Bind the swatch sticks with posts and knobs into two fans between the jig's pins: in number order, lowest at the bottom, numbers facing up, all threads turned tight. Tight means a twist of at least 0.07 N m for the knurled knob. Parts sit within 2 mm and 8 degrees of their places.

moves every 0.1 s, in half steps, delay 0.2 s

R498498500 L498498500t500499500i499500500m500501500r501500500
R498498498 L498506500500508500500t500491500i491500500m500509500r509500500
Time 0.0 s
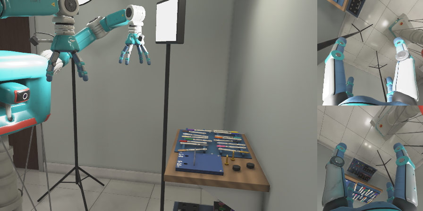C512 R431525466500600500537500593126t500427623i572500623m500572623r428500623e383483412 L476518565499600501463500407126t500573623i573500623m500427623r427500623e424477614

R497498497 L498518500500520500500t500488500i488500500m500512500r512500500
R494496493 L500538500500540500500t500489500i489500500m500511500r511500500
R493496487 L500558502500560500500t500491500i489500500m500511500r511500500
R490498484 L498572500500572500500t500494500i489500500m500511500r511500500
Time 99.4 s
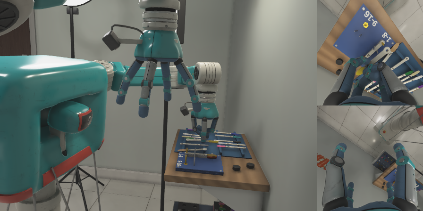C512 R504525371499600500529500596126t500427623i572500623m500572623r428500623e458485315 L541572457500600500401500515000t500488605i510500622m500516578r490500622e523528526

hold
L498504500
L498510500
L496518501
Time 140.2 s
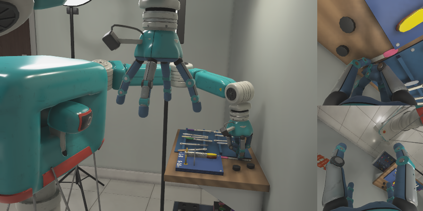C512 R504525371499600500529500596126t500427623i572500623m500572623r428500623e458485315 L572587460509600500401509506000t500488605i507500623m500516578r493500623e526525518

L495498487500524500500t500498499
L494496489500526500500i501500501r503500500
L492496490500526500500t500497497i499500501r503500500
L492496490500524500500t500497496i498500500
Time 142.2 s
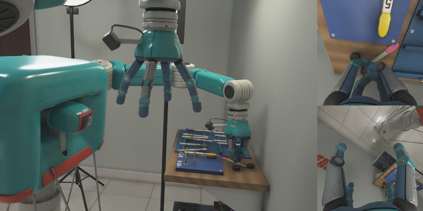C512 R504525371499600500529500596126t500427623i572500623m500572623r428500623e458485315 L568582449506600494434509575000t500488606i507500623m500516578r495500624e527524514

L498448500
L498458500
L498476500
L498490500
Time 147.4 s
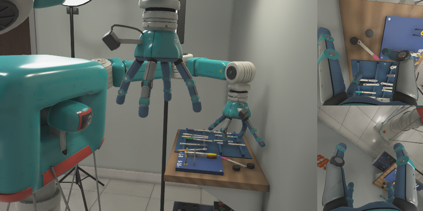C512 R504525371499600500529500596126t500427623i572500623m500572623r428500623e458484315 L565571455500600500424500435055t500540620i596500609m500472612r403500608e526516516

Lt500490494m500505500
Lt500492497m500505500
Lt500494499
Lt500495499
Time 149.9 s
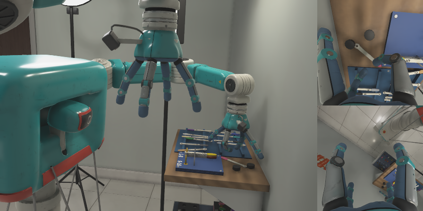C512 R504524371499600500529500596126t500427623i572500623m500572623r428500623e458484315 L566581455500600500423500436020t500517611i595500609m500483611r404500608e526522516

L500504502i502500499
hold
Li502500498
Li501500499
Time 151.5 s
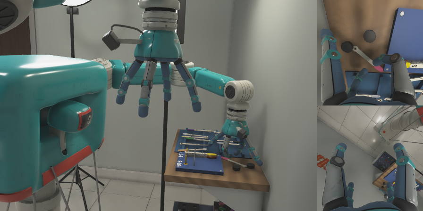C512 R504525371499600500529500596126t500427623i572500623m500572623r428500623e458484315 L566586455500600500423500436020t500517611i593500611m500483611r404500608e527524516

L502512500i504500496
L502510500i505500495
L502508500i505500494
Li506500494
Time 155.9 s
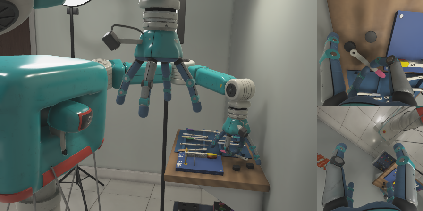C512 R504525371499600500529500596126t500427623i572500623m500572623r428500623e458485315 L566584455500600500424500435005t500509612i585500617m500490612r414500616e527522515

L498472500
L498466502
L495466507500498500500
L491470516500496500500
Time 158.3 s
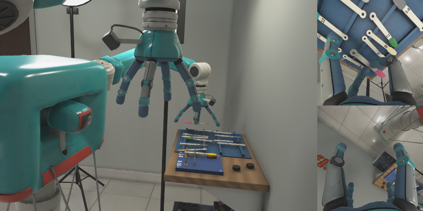C512 R504524371499600500529500596126t500427623i572500623m500572623r428500623e458485315 L543576518500600500476500403005t500509612i585500616m500490612r414500616e487507562

L499518504
L498518502
L498520500
L500520500
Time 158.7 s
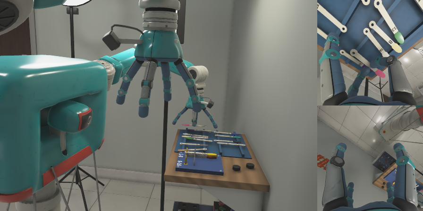C512 R504525371499600500529500596126t500427623i572500623m500572623r428500623e458485315 L542580520500600500478500403005t500509612i585500616m500490612r414500616e487508563

L500520500
L500518500
L498514500
L498508500
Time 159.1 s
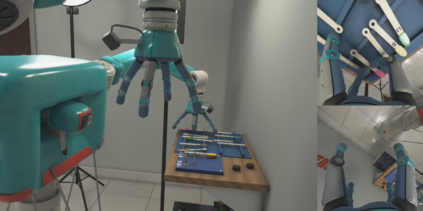C512 R504525371499600500529500596126t500427623i572500623m500572623r428500623e458485315 L543585520500600500478500403005t500509612i585500616m500490612r414500616e488509563

hold
hold
hold
L500498500
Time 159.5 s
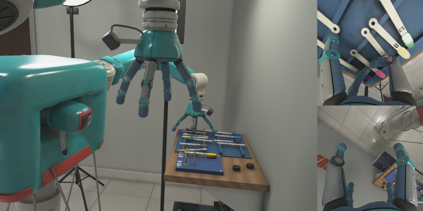C512 R504524371499600500529500596126t500427623i572500623m500572623r428500623e458485315 L542586520500600500478500403005t500509612i585500616m500490612r414500616e488510563

hold
L498500500
hold
hold
Lt500498499m500502499
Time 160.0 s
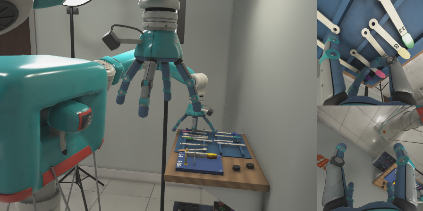C512 R504525371499600500529500596126t500427623i572500623m500572623r428500623e458485315 L543586520500600500478500403005t500509611i585500616m500490612r414500616e488510563

Lt500500501m500501500
Lt500502500m500498500
Lt500503500m500497500
Lt500505500m500495500
Lt500508500i504500498m500493500r497500498
Li507500495r494500496
Li508500494r493500495
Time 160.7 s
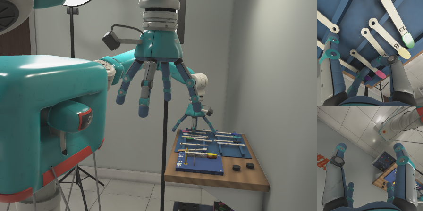C512 R504525371499600500529500596126t500427623i572500623m500572623r428500623e458485315 L542587520500600500478500403014t500514612i586500616m500486611r414500616e488510563

Lr494500496
Li503500497r495500496
Lr496500497
hold
Li504500497
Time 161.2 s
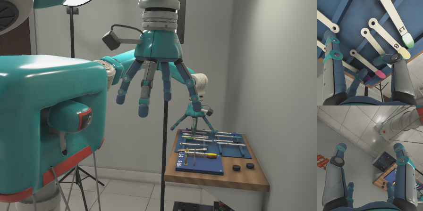C512 R504524371499600500529500596126t500427623i572500623m500572623r428500623e458485315 L542586520500600500478500403023t500518612i589500614m500482611r404500609e488510563

hold
hold
Li503500497
L500494500i503500497
L498490500i503500497
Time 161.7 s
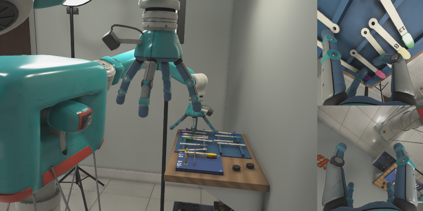C512 R504525371499600500529500596126t500427623i572500623m500572623r428500623e458485315 L543586520500600500478500403023t500518612i593500612m500482612r404500608e488510563

L498484500i504500496
L498476500
L498468500
L498462500
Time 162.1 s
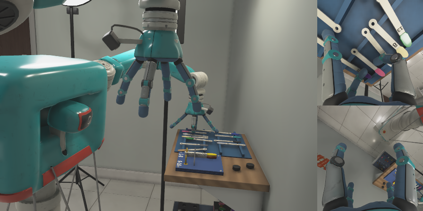C512 R504525371499600500529500596126t500427623i572500623m500572623r428500623e458485315 L543584520500600500478500403023t500518612i592500612m500482612r404500608e488509563

L498464500
L498472500
L498482500
hold
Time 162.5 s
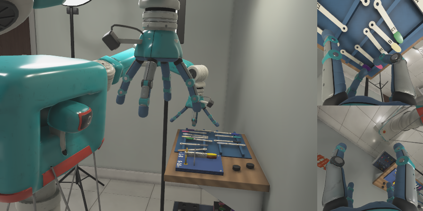C512 R504524371499600500529500596126t500427623i572500623m500572623r428500623e458485315 L542577520500600500478500403023t500518612i592500612m500482611r404500608e486507563

L500496500
hold
hold
Lt500502502i503500497m500498502r501500501
Lt500513509i498500501m500486509r507500505
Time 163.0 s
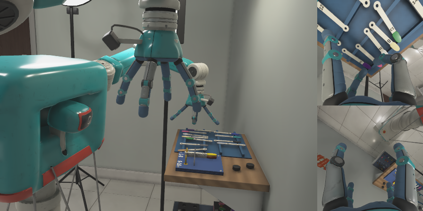C512 R504525371499600500529500596126t500427623i572500623m500572623r428500623e458485315 L543576520500600500478500403023t500518612i592500612m500482612r404500608e486507563

Lt500530514i489500507m500466514r515500510
Lt500546510i484500509m500452510r520500512
Lt500539504i485500507m500457503r517500510
Lt500528498
Lr506500503
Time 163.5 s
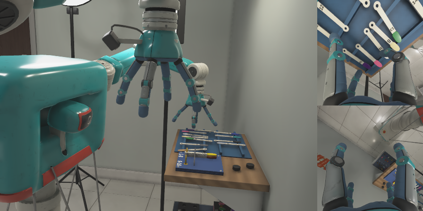C512 R504525371499600500529500596126t500427623i572500623m500572623r428500623e458485315 L543576520500600500478500403094t500553626i578500622m500446626r419500619e486507563

Li500500499
hold
Lt500493500i494500501m500505501r503500500
Lt500486503i478500505m500522505r518500504
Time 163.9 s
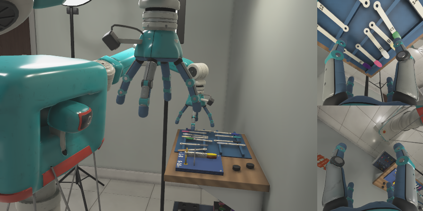C512 R504525371499600500529500596126t500427623i572500623m500572623r428500623e458485315 L543576520500600500478500403126t500573623i572500623m500428623r427500623e486507563

Lt500487503i478500505m500522505r522500505
Lt500486502i478500503m500522503r522500504
Lt500489501i478500501m500522501r522500502
Lt500491500i478500499m500522499r522500500
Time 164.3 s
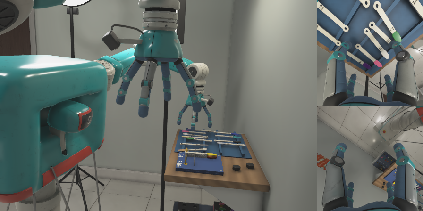C512 R504525371499600500529500596126t500427623i572500623m500572623r428500623e458485315 L543576520500600500478500403101t500560626i554500627m500446628r443500627e486507563

Lt500492499i479500498m500522498r522500499
Lt500491498i480500497m500521496r521500497
Lt500490497i482500496m500520494r520500496
Lm500520493r515500496
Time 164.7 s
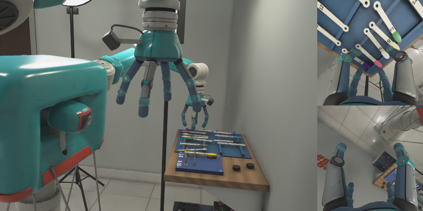C512 R504525371499600500529500596126t500427623i572500623m500572623r428500623e458485315 L543576520500600500478500403065t500548626i530500627m500470627r467500628e486507563

Lm500519491
Lm500518490
Lm500517489
L498496500500492500500m500516488
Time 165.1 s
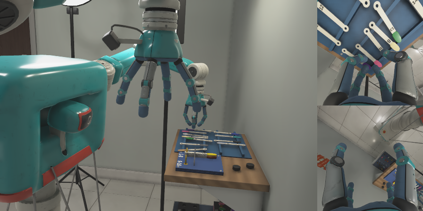C512 R504525371499600500529500596126t500427623i572500623m500572623r428500623e458485315 L543576520500600500478500403034t500540623i516500623m500492619r484500624e486507563

L498498500500480500500m500514486
L498500500500458500500m500513485
L498500500500434500500m500509487
L498500500500418500500m500506489
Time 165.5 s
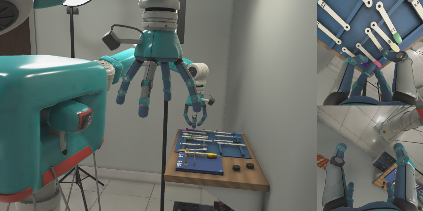C512 R504525371499600500529500596126t500427623i572500623m500572623r428500623e458485315 L542576520500600500488500401016t500539623i515500623m500511605r485500623e486507563

L496500501500412500500m500503491
L496502501500410500500m500502492
L498500500500410498500m500501493e500492498
L498500500500410498500m500500493
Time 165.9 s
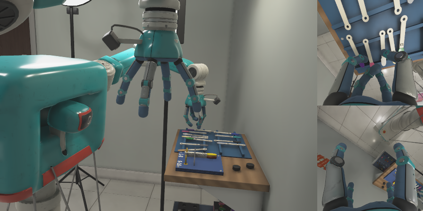C512 R504525371499600500529500596126t500427623i572500623m500572623r428500623e458485315 L542577520500600500547500412008t500539623i515500623m500518592r485500623e486507563

L498500500498412498500m500499494
L496502501498426500500m500499494
L498500500500446500500m500499495
L498498500500468500500
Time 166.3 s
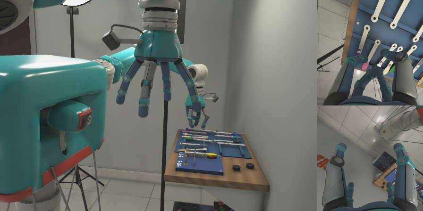C512 R504525371499600500529500596126t500427623i572500623m500572623r428500623e458485315 L542578520500600500591499458008t500539623i515500623m500518583r485500623e486506563

L498498500500486500500
hold
hold
hold
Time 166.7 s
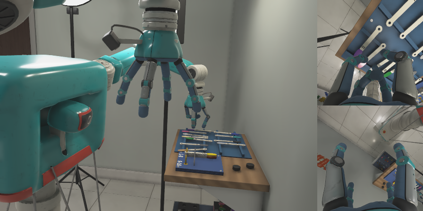C512 R504525371499600500529500596126t500427623i572500623m500572623r428500623e458485315 L542578520500600500598500478009t500539623i515500623m500517579r485500623e486506563

hold
Lt500482500
Lt500484503
Lt500475495
Lt500473491
Lt500472487
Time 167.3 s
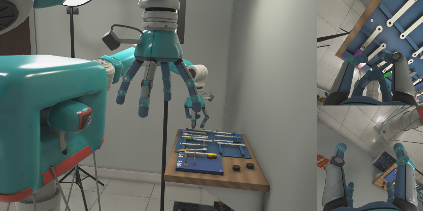C512 R504525371499600500529500596126t500427623i572500623m500572623r428500623e458485315 L542578520500600500598500478000t500525625i515500623m500517579r485500623e486506563

Lt500477488
Lt500482489
Lt500489492
hold
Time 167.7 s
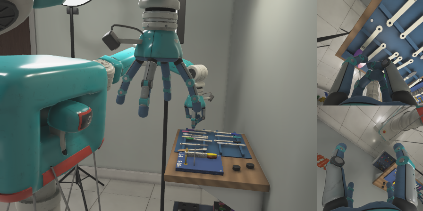C512 R504525371499600500529500596126t500427623i572500623m500572623r428500623e458485315 L542578520500600500598500478000t500495612i515500623m500517579r485500623e486506563

hold
L498502502498500500500
L498510502494500501500
L498518502490500502500t500497496
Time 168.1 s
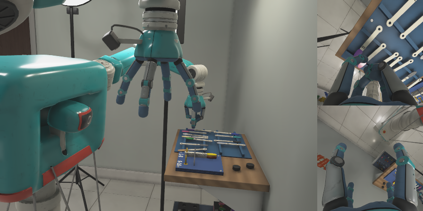C512 R504525371499600500529500596126t500427623i572500623m500572623r428500623e458485315 L542578520500600500597500478000t500489608i515500623m500516580r485500623e486507563

L499522504490500502500
L499522504t500497497
L498518500498502500500
L498512500
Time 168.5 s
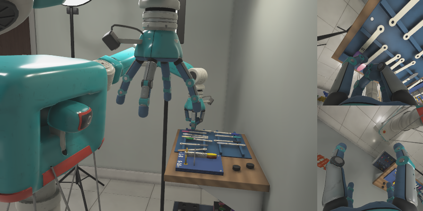C512 R504525371499600500529500596126t500427623i572500623m500572623r428500623e458485315 L542582521499600494598500478000t500488606i515500623m500516580r485500623e486507563

L500506500
L500502500t500498499
hold
hold
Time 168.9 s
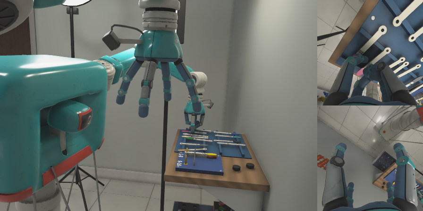C512 R504524371499600500529500596126t500427623i572500623m500572623r428500623e458485315 L542585521498600494597500477000t500488607i515500623m500516579r485500623e486508563

Lt500497496
Li495500500r505500500
Lt500496496
Lt500497497
Lt500497497
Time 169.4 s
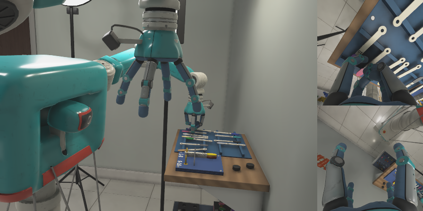C512 R504525371499600500529500596126t500427623i572500623m500572623r428500623e458485315 L542585521498600494597500477000t500488606i514500623m500515579r487500624e486508563

hold
Li497500499r502500499
Li496500499r503500499
Lt500498498i495500498r504500498
Li495500498
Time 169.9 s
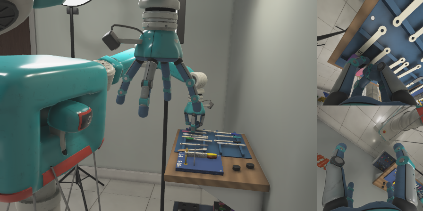C512 R504525371499600500529500596126t500427623i572500623m500572623r428500623e458485315 L542585521498600494597500477000t500488605i511500623m500516579r489500624e486508563

Lt500498499r505500498
Lr505500497
Lt500498499i496500497
Lr506500497
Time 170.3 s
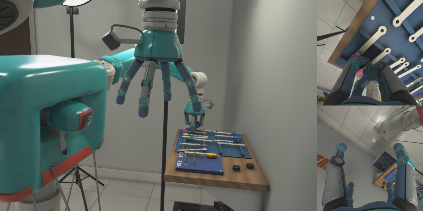C512 R504525371499600500529500596126t500427623i572500623m500572623r428500623e458485315 L542585521498600494597500477000t500488606i510500623m500516579r490500623e486508563

Lt500498498i497500498r505500498
L498496500i498500499r504500499
Li499500500
L498494500r503500499
